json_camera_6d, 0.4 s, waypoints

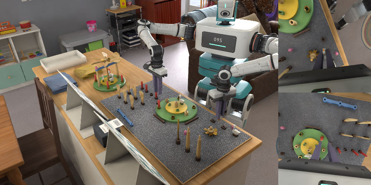R 113 -7 1431, 7 85 52, -55 -40 73, 26. L 431 125 1274, 7 85 52, 95 -22 23, 12. Base. Camera 889, -7 -85 -52
{"right": {"position": [0.113, -0.007, 1.431], "rotation": [-0.830, 0.340, -0.441, -0.552, -0.398, 0.733], "gripper": 0.026}, "left": {"position": [0.431, 0.125, 1.274], "rotation": [-0.310, -0.474, 0.824, 0.948, -0.219, 0.231], "gripper": 0.012}, "base": [0.000, 0.000, 0.000]}

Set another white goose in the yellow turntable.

{"right": {"position": [0.109, -0.044, 1.500], "rotation": [-0.830, 0.340, -0.441, -0.552, -0.398, 0.733], "gripper": 0.029}, "left": {"position": [0.396, 0.106, 1.288], "rotation": [-0.016, -0.517, 0.856, 0.997, -0.070, -0.023], "gripper": 0.000}, "base": [0.000, 0.000, 0.000]}
